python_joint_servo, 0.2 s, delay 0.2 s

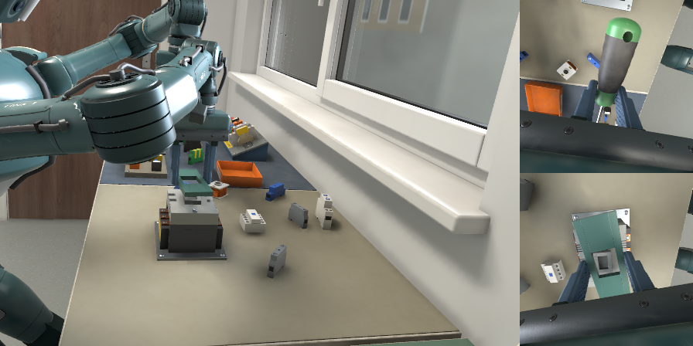R joints 105 25 -85 101 106 -99 -25, 411 -59 137, 0 0 -100, -98 -22 0, 49. L joints 120 41 -88 106 119 -105 -21, 383 156 217, -1 1 -100, -100 0 1, 26. Torso joints 244. Base. Camera 377 -850 402, 19 94 -29, 98 -16 12
right.servo_j([1.830, 0.444, -1.477, 1.768, 1.842, -1.721, -0.437])
right.gripper.move(0.049)
left.servo_j([2.094, 0.716, -1.534, 1.848, 2.069, -1.826, -0.366])
left.gripper.move(0.026)
torso.move(0.244)
base.move(0.000, 0.000, 0.000)

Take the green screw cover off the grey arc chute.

right.servo_j([1.789, 0.696, -1.403, 1.954, 1.848, -1.791, -0.958])
right.gripper.move(0.043)
left.servo_j([2.095, 0.715, -1.534, 1.847, 2.070, -1.827, -0.365])
left.gripper.move(0.000)
